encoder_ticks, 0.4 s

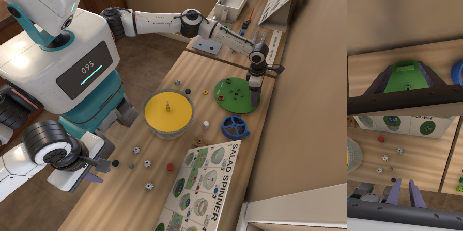R joints 106 59 -82 126 -71 102 -114, 341 -231 203, 0 0 -100, 5 -100 0, 25. L joints 88 37 -103 37 99 -60 3, 693 438 36, 34 2 -94, 5 -100 0, 86. Torso joints 358. Base. Camera 594 -219 745, -26 44 -86, 87 49 -1
3251,2719,1110,3476,1243,3211,752,25,3049,2467,872,2473,3179,1364,2085,86,358,0,0,2048

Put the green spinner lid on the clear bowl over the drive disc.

3251,2719,1110,3476,1243,3211,752,25,3042,2468,873,2474,3177,1370,2086,86,358,0,0,2048
